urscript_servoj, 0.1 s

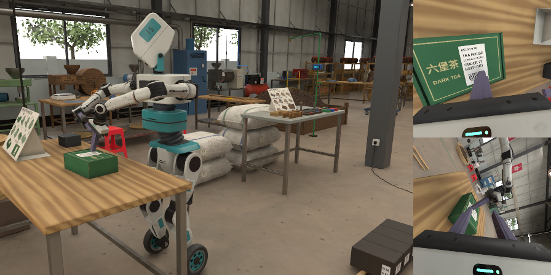R joints 47 83 -73 100 -4 56 5, 426 -230 205, 25 96 -15, 50 0 87, 60. L joints 95 18 -110 83 -70 50 -124, 509 -35 106, 3 -42 -91, -1 -91 42, 0. Torso joints 382. Base. Camera 1410 1633 556, -72 -67 -21, -68 73 0
servoj([0.8186, 1.4412, -1.2735, 1.7468, -0.0670, 0.9756, 0.0910]) # right
rq_move(135) # right
servoj([1.6646, 0.3157, -1.9179, 1.4433, -1.2199, 0.8734, -2.1585]) # left
rq_move(255) # left
set_torso([0.382])
set_base([0.000, 0.000, 0.0000])

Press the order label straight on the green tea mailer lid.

servoj([0.8188, 1.4405, -1.2735, 1.7452, -0.0676, 0.9763, 0.0918]) # right
servoj([1.6746, 0.3320, -1.9309, 1.4991, -1.2430, 0.8525, -2.1173]) # left
set_base([0.000, 0.000, 0.0001])
